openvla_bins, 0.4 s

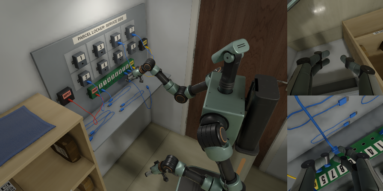R -107 -122 1541, -62 38 68, -72 7 -69, 1, tips 0 -10 144, 12 14 147, -12 1 142. L 39 467 1235, -43 46 77, -77 26 -59, 26, tips 0 22 145, 12 -22 147, -12 -21 146. Base. Camera 1849, -5 -78 -62

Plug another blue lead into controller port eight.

115 111 151 128 128 128 0 128 136 123 128 122 124 128 123 125 128 128 128 128 128 128 54 128 128 128 128 128 128 128 128 128 128 128 128
